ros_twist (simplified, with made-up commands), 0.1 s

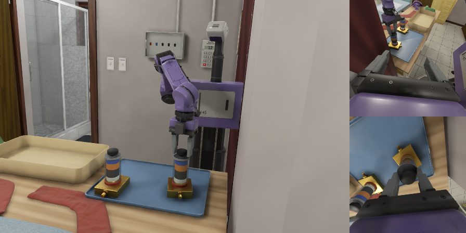R 604 -157 172, 0 0 -100, 34 94 0, 48. L 392 130 338, 26 -83 -49, -97 -24 -9, 94. Base. Camera 1495 -147 521, -97 -5 -24, -6 100 5

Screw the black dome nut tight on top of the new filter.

right_twist: {linear: {x: 0.000, y: 0.001, z: 0.005}, angular: {x: 0.00, y: 0.00, z: 2.05}}
right_gripper: {position: 0.048}
left_twist: {linear: {x: 0.000, y: 0.000, z: 0.000}, angular: {x: 0.00, y: 0.00, z: 0.00}}
left_gripper: {position: 0.094}
cmd_vel: {linear: {x: 0.000, y: 0.000}, angular: {z: 0.00}}
